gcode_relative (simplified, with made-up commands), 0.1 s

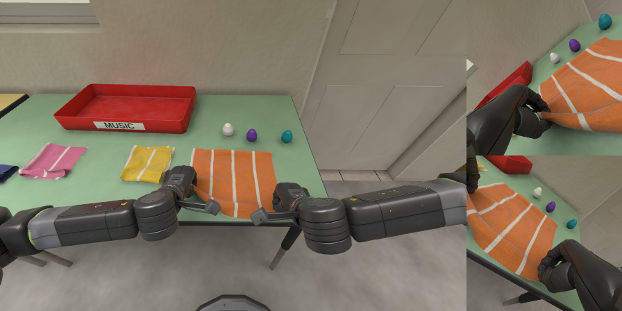R 386 -123 25, 7 5 -100, 100 -1 7, 0, tips 15 43 122, 21 55 125, 4 56 124, -12 54 122, -28 55 109. L 458 125 25, 31 0 -95, -95 1 -31, 6, tips 15 -37 124, 21 -58 125, 4 -59 125, -13 -57 122, -28 -59 109. Base. Head 0 40. Camera 141 0 512, 68 0 -74, 0 -100 0

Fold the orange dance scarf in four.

T1 G91 G1 X0.0 Y0.0 Z0.0 A0.0 B0.0 C0.0 S17.1
T1 M100 (thumb) -0.1 -1.0 0.3
T1 M100 (ring) 0.0 1.7 0.3
T1 M100 (little) -0.4 1.6 0.0
T2 G91 G1 X0.1 Y-0.1 Z0.7 A0.0 B0.0 C0.0 S18.2
T2 M100 (little) -0.3 -2.7 0.4
